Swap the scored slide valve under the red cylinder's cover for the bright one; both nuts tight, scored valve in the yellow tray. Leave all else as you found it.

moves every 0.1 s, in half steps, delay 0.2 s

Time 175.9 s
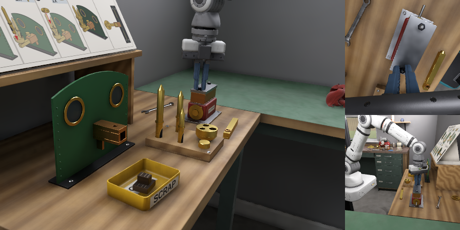C519 R523555465500600500600500501009e589456413

R500500500502626499500
R500500500500626500500
R500500500500626500500
R500500500500626500500
R500500500500626500500
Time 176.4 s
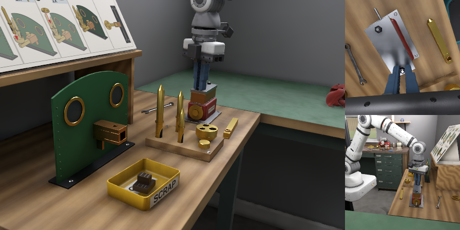C519 R523555465500600500559500419009e590456413

R500500500500626500500
R500500500500626500500
R500500500500626500500
R500500500500626500500
R500500500500626500500
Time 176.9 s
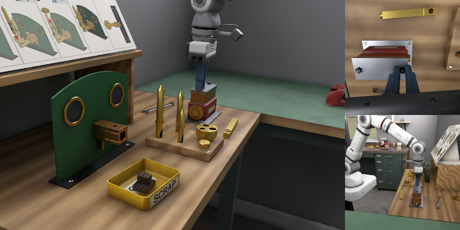C519 R523555465500600500455500410009e590456413

R500500500500624500500
R500500500500624500500
R501500502500626500500
R501500502500626500500
R501500502500626500500
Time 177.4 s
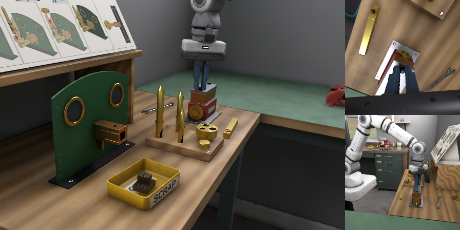C519 R523555465500600500400500497009e589456413

R501500502502626499500
R501500502502626499500
R500500500500626500500
R500500500500626500500
R500500500500626500500
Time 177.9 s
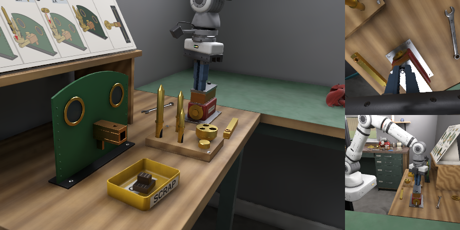C519 R523555465500600500452500588009e589456413

R500500500500618500500
R500500500500578500500
hold
R500500500500506500500
hold
